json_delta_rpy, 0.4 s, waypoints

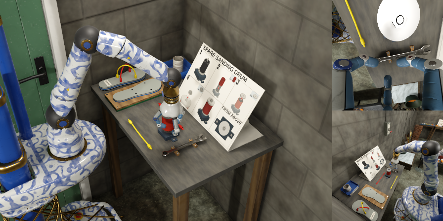R 438 -193 109, 1 0 -100, 72 -70 1, 42, tips 0 -29 132, 25 14 133, -25 15 132. Base. Camera -240 -1244 1248, 41 65 -64, 85 -53 0

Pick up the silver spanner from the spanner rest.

{"arm": {"position": {"x": 6.2, "y": -28.5, "z": -19.7}, "rotation": {"roll": -0.3, "pitch": 0.2, "yaw": 37.8}, "thumb": {"thumb_x": 0.0, "thumb_y": 0.8, "thumb_z": 0.8}, "index": {"index_x": 0.1, "index_y": 0.1, "index_z": -0.1}, "middle": {"middle_x": -0.5, "middle_y": -0.1, "middle_z": -0.1}}, "base": {"forward": 0.1, "left": 0.4, "turn_left": 0.0}}
